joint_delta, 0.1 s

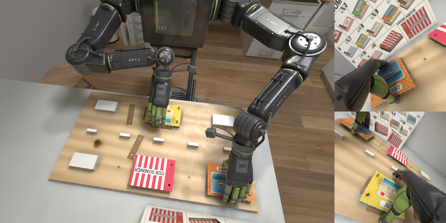R joints 75 18 -90 122 39 -101 104, 398 8 45, 0 5 -100, 100 -8 -1, 96, tips 12 -20 118, 22 120 116, 4 120 118, -13 120 114, -28 117 93. L joints 93 41 -111 79 65 -47 56, 631 250 28, -2 -1 -100, -100 -4 2, 96, tips 10 2 125, 22 -116 120, 5 -113 125, -14 -116 119, -28 -112 96. Torso joints 330. Base. Camera 777 59 636, -54 -6 -84, -14 99 2

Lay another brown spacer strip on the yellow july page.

R522509523509530504469500t502497499i500498501m500499500r500500500l500499501 L498499499499498502501490t500491501i499504502m500503501r500502500l500500499 T502 B500500500
